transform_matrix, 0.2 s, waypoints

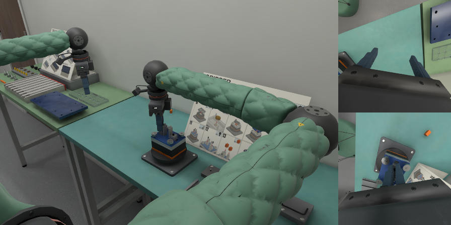R 740 72 981, 1 0 -100, 95 32 0, 7. L 784 459 1064, 0 0 -100, 71 71 0, 88. Camera 6 -388 1487, 77 44 -46, 47 -88 -5
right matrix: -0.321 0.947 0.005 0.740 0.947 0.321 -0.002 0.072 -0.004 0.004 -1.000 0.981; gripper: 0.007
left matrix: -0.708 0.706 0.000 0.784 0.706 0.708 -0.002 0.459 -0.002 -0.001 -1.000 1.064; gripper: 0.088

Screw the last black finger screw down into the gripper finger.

right matrix: -0.303 0.953 0.004 0.741 0.953 0.303 -0.002 0.072 -0.003 0.003 -1.000 0.980; gripper: 0.000
left matrix: -0.708 0.706 0.000 0.785 0.706 0.708 -0.002 0.459 -0.002 -0.001 -1.000 1.064
